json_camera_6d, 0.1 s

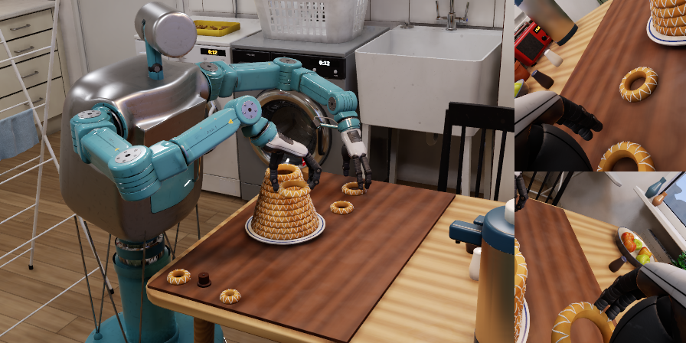R 86 29 1701, 9 92 39, 99 -11 4, 66, tips 15 5 124, 22 85 125, 4 86 125. L 277 20 2064, 6 93 36, -33 -32 88, 93, tips 15 7 124, 21 -100 126, 4 -101 126. Base. Camera 881, -5 -92 -39
{"right": {"position": [0.086, 0.029, 1.701], "rotation": [-0.079, -0.381, 0.921, 0.993, -0.112, 0.039], "gripper": 0.066, "thumb": [0.015, 0.005, 0.124], "index": [0.022, 0.085, 0.125], "middle": [0.004, 0.086, 0.125]}, "left": {"position": [0.277, 0.020, 2.064], "rotation": [-0.941, 0.175, -0.291, -0.334, -0.324, 0.885], "gripper": 0.093, "thumb": [0.015, 0.007, 0.124], "index": [0.021, -0.100, 0.126], "middle": [0.004, -0.101, 0.126]}, "base": [0.000, 0.000, 0.000]}

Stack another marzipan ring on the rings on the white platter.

{"right": {"position": [0.077, -0.004, 1.741], "rotation": [-0.082, -0.384, 0.920, 0.993, -0.111, 0.043], "gripper": 0.051, "thumb": [0.016, 0.023, 0.123], "index": [0.021, 0.074, 0.124], "middle": [0.004, 0.081, 0.124]}, "left": {"position": [0.278, 0.021, 2.065], "rotation": [-0.940, 0.178, -0.291, -0.335, -0.324, 0.885], "gripper": 0.093, "thumb": [0.015, 0.007, 0.124], "index": [0.022, -0.101, 0.126], "middle": [0.004, -0.101, 0.125]}, "base": [0.000, 0.000, 0.000]}
